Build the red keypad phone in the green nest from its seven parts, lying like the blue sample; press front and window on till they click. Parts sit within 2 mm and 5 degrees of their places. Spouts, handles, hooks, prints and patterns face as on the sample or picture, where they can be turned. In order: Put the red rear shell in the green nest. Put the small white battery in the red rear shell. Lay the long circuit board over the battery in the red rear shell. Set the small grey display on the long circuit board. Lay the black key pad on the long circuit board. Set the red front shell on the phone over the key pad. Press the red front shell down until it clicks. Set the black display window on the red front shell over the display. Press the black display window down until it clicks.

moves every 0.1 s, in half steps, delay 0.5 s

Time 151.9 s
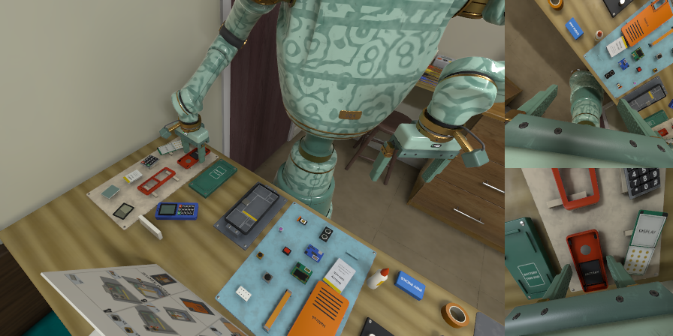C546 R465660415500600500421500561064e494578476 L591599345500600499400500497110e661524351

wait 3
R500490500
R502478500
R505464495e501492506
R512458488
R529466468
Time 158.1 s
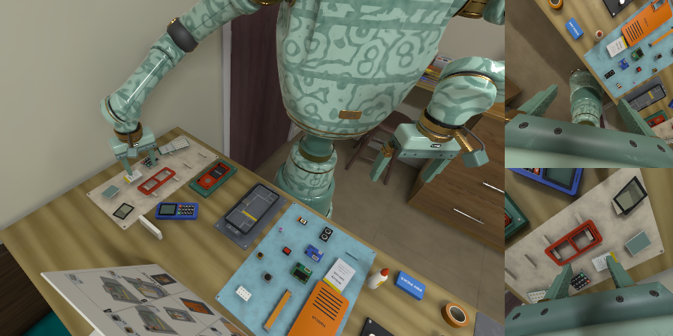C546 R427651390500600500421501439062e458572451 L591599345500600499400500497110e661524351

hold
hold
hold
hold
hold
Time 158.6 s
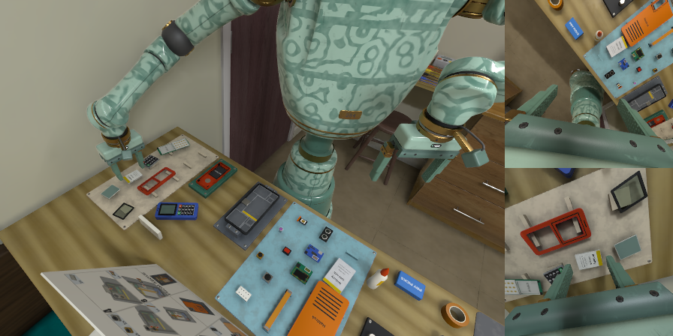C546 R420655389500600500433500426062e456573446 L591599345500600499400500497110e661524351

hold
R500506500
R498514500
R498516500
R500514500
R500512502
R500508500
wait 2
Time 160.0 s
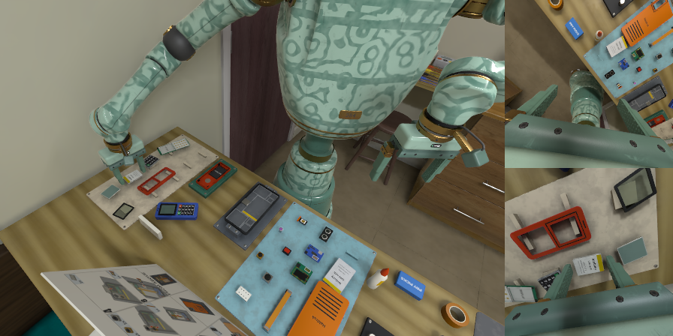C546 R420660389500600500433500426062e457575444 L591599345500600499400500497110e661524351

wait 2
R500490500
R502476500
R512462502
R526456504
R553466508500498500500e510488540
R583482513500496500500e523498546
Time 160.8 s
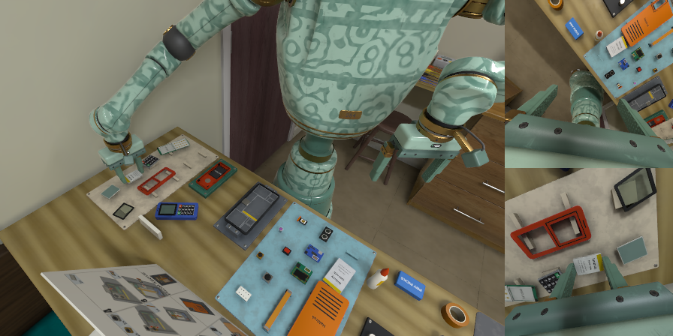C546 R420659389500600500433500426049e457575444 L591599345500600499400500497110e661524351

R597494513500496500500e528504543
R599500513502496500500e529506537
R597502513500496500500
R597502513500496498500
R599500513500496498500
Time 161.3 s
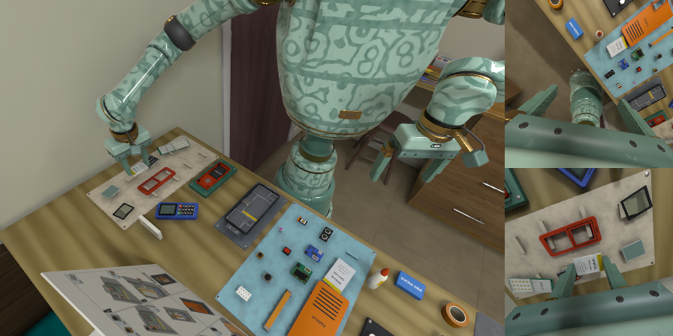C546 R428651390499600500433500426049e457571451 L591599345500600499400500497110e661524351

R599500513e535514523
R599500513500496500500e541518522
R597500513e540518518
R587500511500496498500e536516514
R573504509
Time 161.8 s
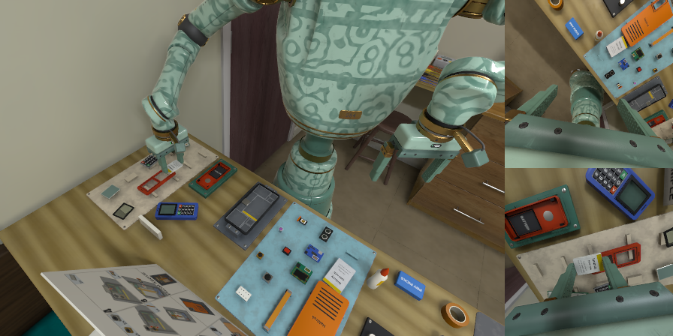C546 R455650394499600500436500423049e465572461 L591599345500600499400500497110e661524351

R556510506
R536516505500498500500
R518518503
R504514501
R500508500
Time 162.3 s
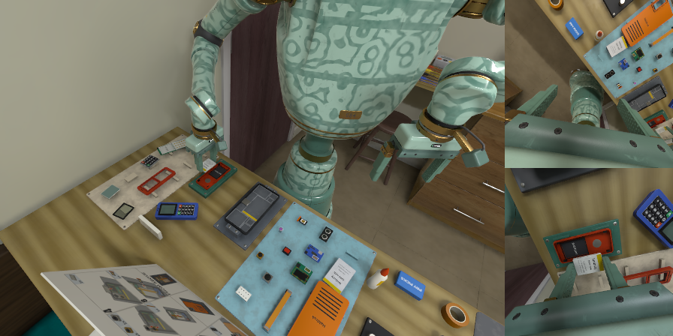C546 R480650397500600500439500421049e475576467 L591599345500600499400500497110e661524351

hold
hold
hold
hold
hold
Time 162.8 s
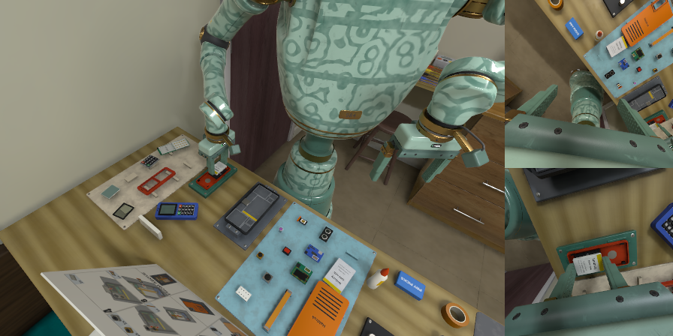C546 R487654398500600500439500420049e480579467 L591599345500600499400500497110e661524351

hold
R500508502
R500514502
R500514500
R500512500
R500510500
R500508500
R500506500
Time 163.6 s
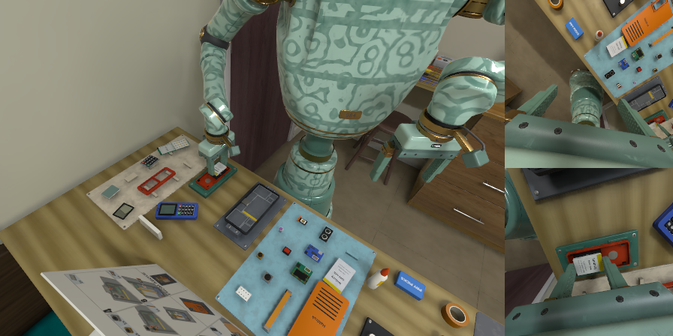C546 R487656398500600500439500420049e480579467 L591599345500600499400500497110e661524351

hold
hold
R500500500
R500500500500502500500
hold
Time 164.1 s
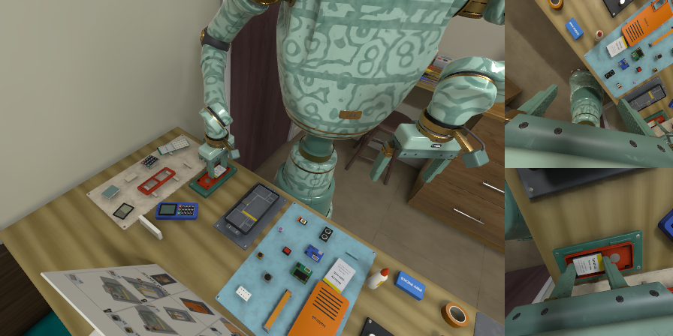C546 R487659398500600500439500420049e480580466 L591599345500600499400500497110e661524351

hold
R500500500500500500503
hold
R500494500
R500482502
R493470507500508500500
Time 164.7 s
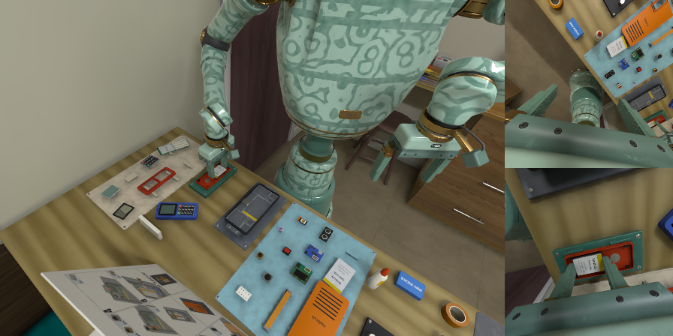C546 R487659398500600500439500421049e480580466 L591599345500600499400500497110e661524351

R484462514500522500500e509486524
R470466524500542500500
R454480536500564500500
R445494542500574500500
R443500546500578500500e540492528
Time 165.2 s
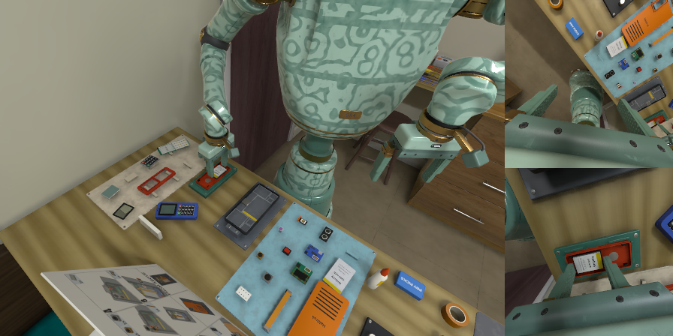C546 R487656398500600500438500421052e480579467 L591599345500600499400500497110e661524351

R443500546500578502500e541496522
R445500544500578502500e536498516
R445500544500576500500e529500510
R443500546500578500500e523504506
R443500544502578500500e518504503
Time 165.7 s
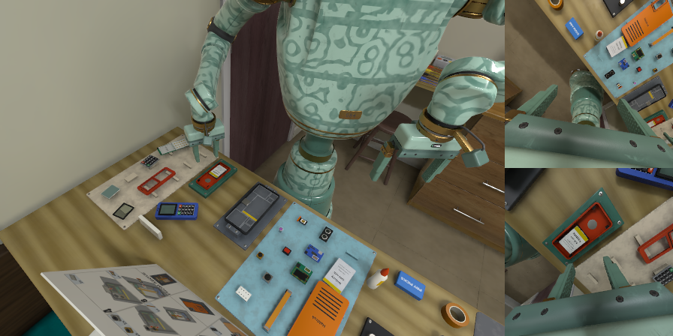C546 R475651407500600500407500462052e485575474 L591599345500600499400500497110e661524351

R443498544502576500500e514506500
R445500542500572502500
R452504537500566502500
R464510527500552500500
R475518518500534500500
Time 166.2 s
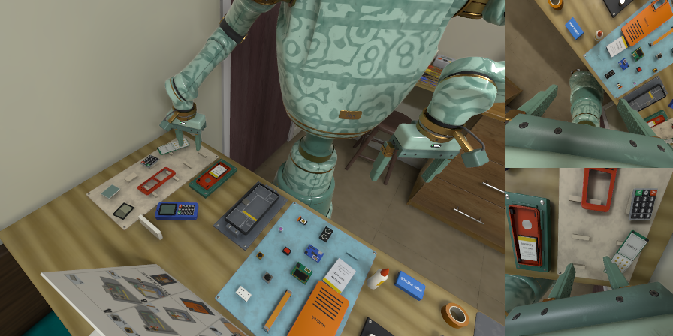C546 R460651419501600500406501534052e494574479 L591599345500600499400500497110e661524351

R484522512500520500500
R493518505
R500512500
R502506500
R500502500
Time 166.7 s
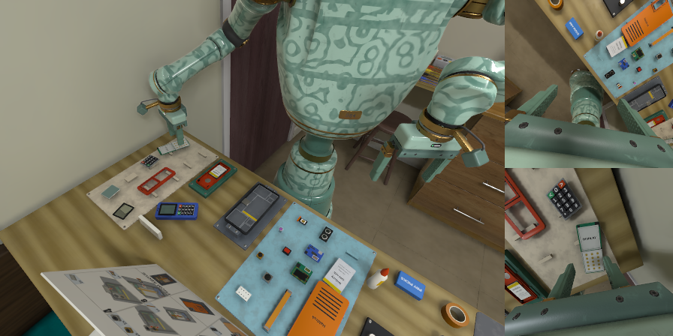C546 R447652428501600500441501581052e496576478 L591599345500600499400500497110e661524351

hold
hold
hold
hold
hold
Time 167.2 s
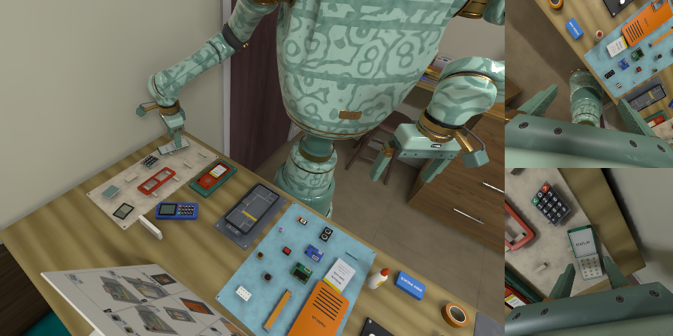C546 R446656429501600500446501584052e496578476 L591599345500600499400500497110e661524351

R500506498500500500505
R499512496
R497516495500498500500
R496514497
R498510500
R502508500
R502504500
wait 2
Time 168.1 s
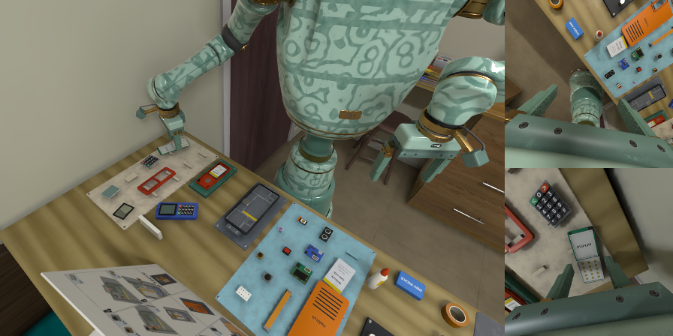C546 R446658428501600500446501584057e495579475 L591599345500600499400500497110e661524351

R500500500500500500484
hold
hold
hold
hold
hold
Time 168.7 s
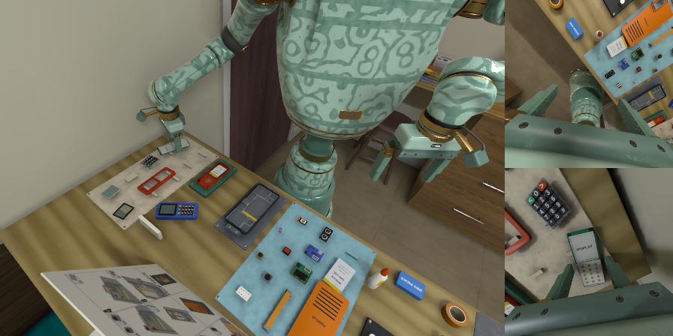C546 R446660428501600500445501584057e495580474 L591599345500600499400500497110e661524351

R500488500
R502474498
R509458493500498502500e504490511
R521452483500494502500
R549466459500488500500
R572486440502482498500
R583496432500480500500
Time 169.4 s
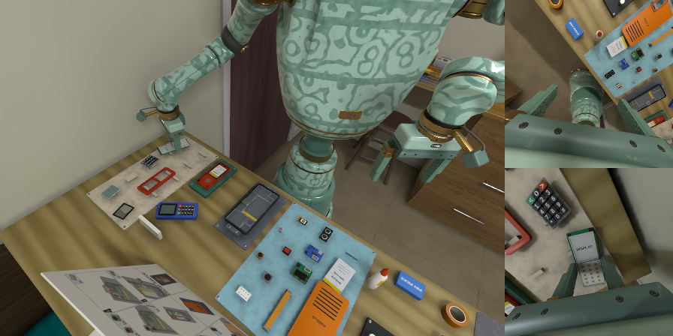C546 R446659428501600500445501584044e495580474 L591599345500600499400500497110e661524351

R586500428500478500500e524528475
R584500428500478500500e523534469
R581500429500480500500
R574502436500482498500
R565504445500484498500
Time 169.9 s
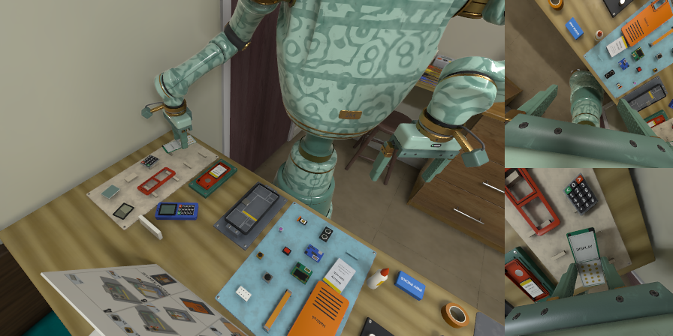C546 R455651420500600500438500579044e497579476 L591599345500600499400500497110e661524351

R546512462498488500500
R528520478498494500500
R514520490
R505516497
R500510500
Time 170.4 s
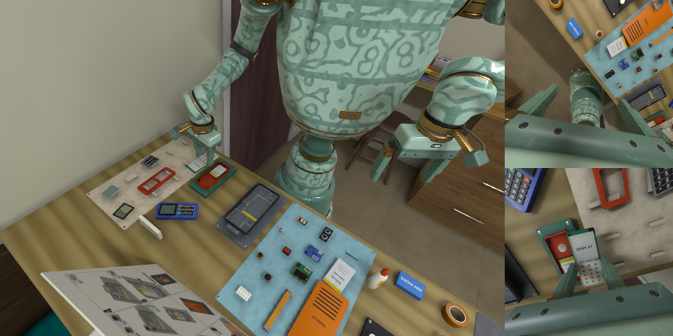C546 R478651401500600501424499565044e503587468 L591599345500600499400500497110e661524351

hold
hold
R500500500500498500500
hold
hold
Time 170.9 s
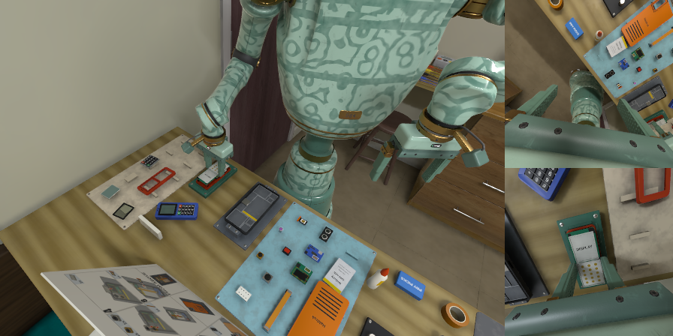C546 R485655395500600500421500561044e505590464 L591599345500600499400500497110e661524351

hold
R500504500
R500508500500500498500
R500510500
R500508500
R502506500
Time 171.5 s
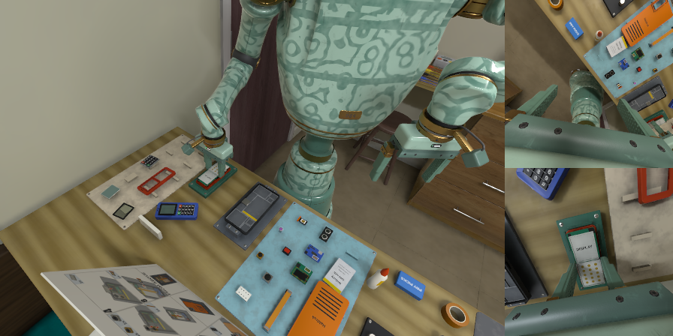C546 R485656395500600500420500560044e505590464 L591599345500600499400500497110e661524351

hold
hold
R500502502
hold
hold
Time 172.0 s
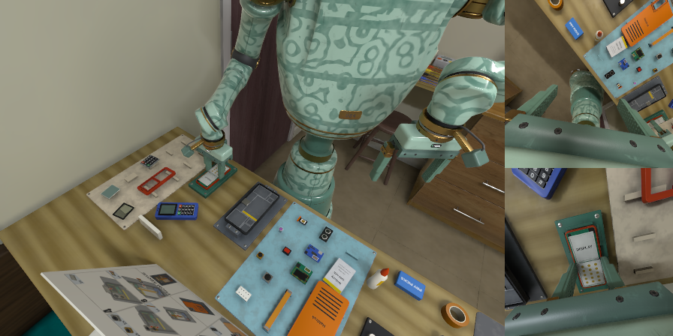C546 R485658395501600500420500560044e504590464 L591599345500600499400500497110e661524351

hold
R500500500
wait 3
R500500500500500500507
hold
hold
R500492500
R500482502
R490472499500498500500
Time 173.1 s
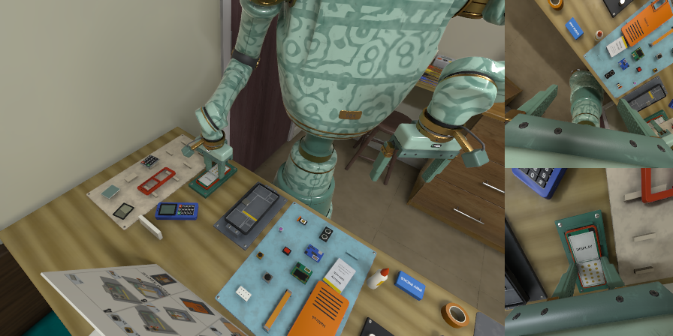C546 R485658395501600500420500560047e504590464 L591599345500600499400500497110e661524351

R475464492
R447470486500496500500
R420486478500496500500
R407496474500496500500
R405498474500494500500
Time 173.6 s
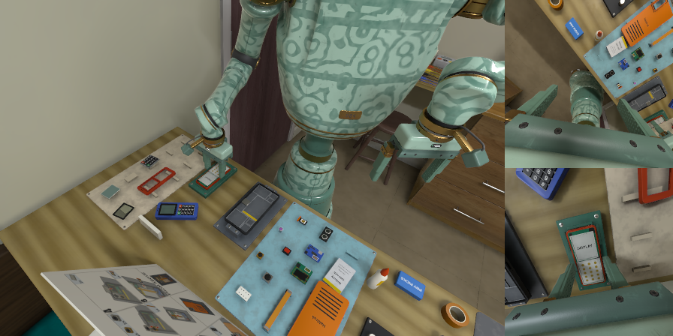C546 R484655395501600500420500560051e504590464 L591599345500600499400500497110e661524351

R405498476500494500500
R405498474500494500500e444498457
R405500474500494502500
R405500474500494502500
R405498474500494502500
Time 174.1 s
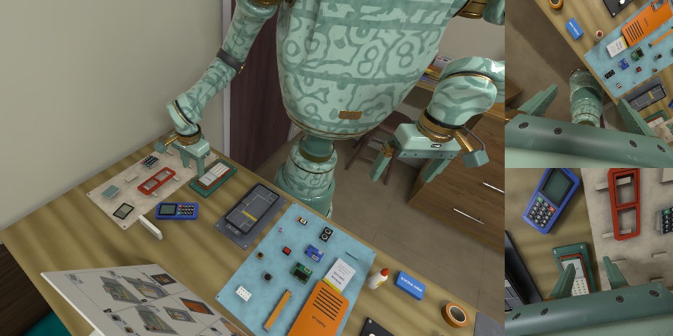C546 R466650390501600500418501557051e493591459 L591599345500600499400500497110e661524351

R405498474498496502500
R405498474498496502500
R407500474500494500500
R415502475500494500500
R424504478500496502500
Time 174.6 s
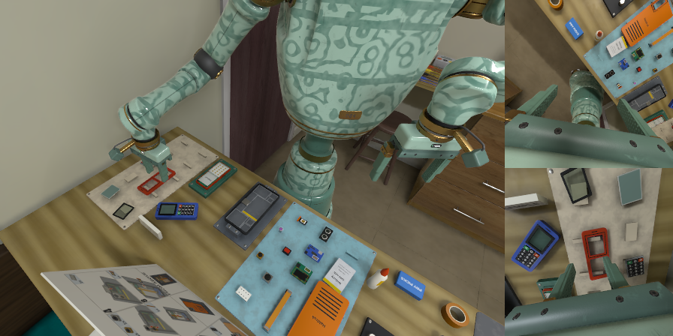C546 R440651383501600501415500552051e477589447 L591599345500600499400500497110e661524351

R446512486500496502500
R467520491
R484522496
R494518499
R500512500
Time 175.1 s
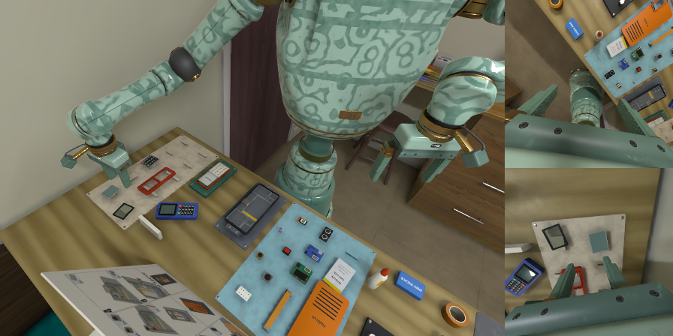C546 R415651375501600500413501549051e463584431 L591599345500600499400500497110e661524351

R502506500
hold
hold
hold
hold
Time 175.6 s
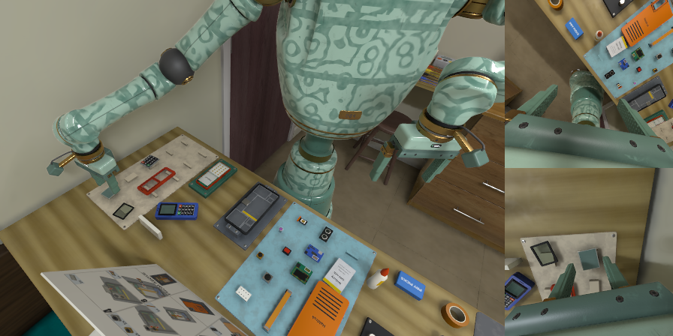C546 R408655374501600500412500547051e459581422 L591599345500600499400500497110e661524351

hold
R500506502
R498512502
R498514500
R500512500
R500510502
R500508500
hold
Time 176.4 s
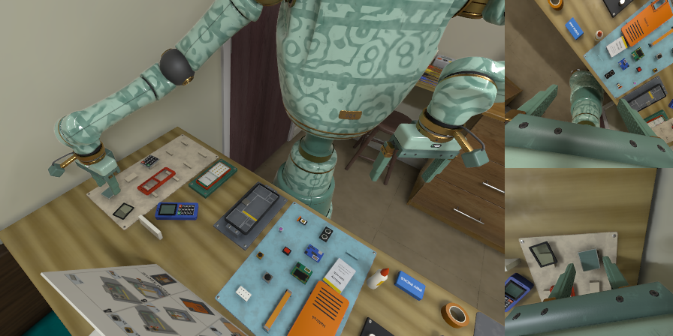C546 R408656374500600500412500547051e459582421 L591599345500600499400500497110e661524351

hold
hold
R502500502500500500483
hold
hold
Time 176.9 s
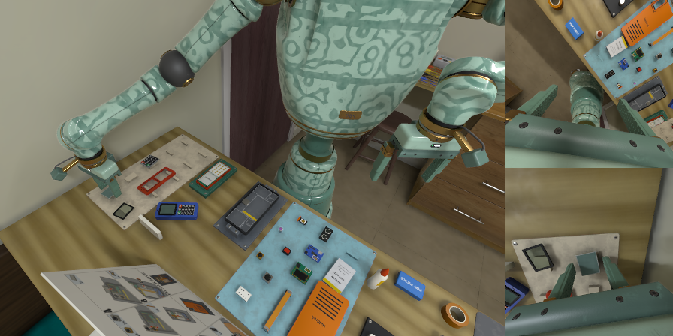C546 R408660374500600500412500547051e459582419 L591599345500600499400500497110e661524351

R500498500
hold
hold
hold
hold
R500488500
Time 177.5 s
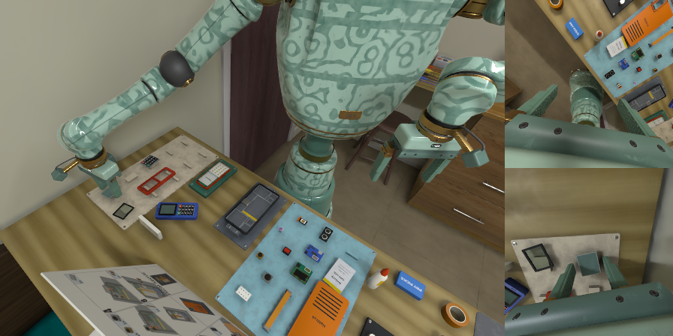C546 R408660374500600500412500547049e459582419 L591599345500600499400500497110e661524351

R502474500
R512460504
R527454508500502500500e514510541
R558466515500504500500
R590484522500506500500
R606496524502506500500
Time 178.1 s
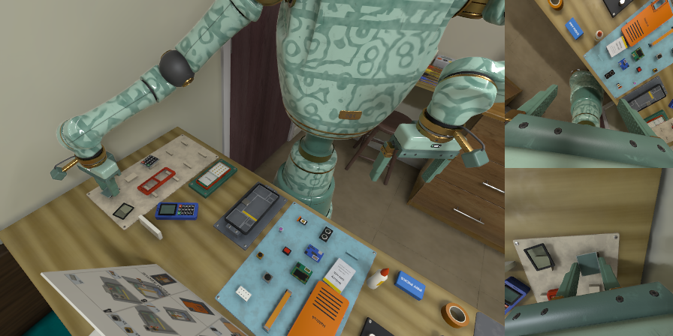C546 R408658374500600500412500547035e459582420 L591599345500600499400500497110e661524351

R606500522502508500500
R608500522500508500500
R608502524500506498500e561520552
R608502524500506498500
R608502522500508498500
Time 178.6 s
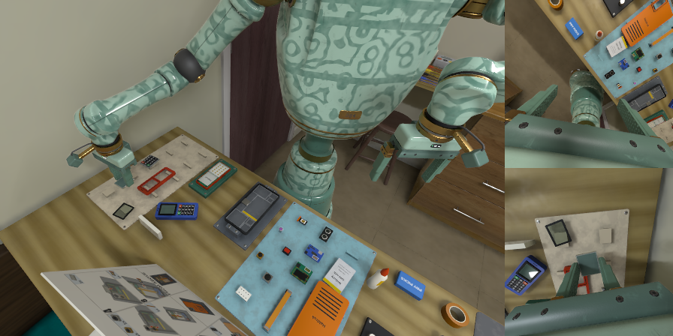C546 R423650377500600500413500550035e465586433 L591599345500600499400500497110e661524351

R608500520500508498500
R606502522500506498500
R596502521500506498500e564506530
R582506516500506500500
R557516511
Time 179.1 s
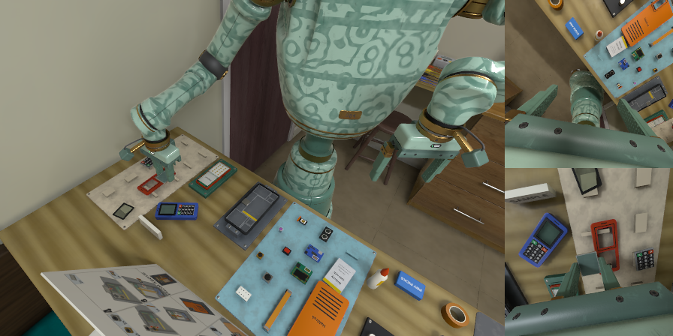C546 R452650383499600500417499556035e480591448 L591599345500600499400500497110e661524351

R533524507500502498500
R514522504
R504514503
R502508500
R502504500
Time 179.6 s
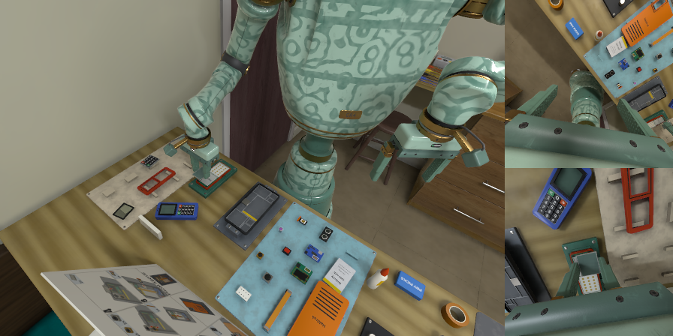C546 R477651388499600500420499560035e497593457 L591599345500600499400500497110e661524351

R500502500
hold
hold
hold
hold
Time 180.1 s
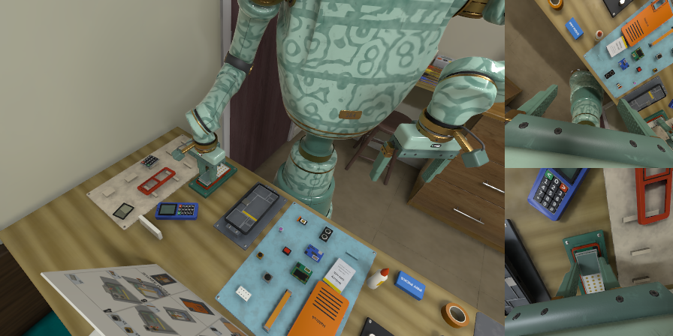C546 R480655389500600500421500561035e500593458 L591599345500600499400500497110e661524351

R500502502
R502504502
R502506502
R502508500
R500506500
R500504500
R500502500
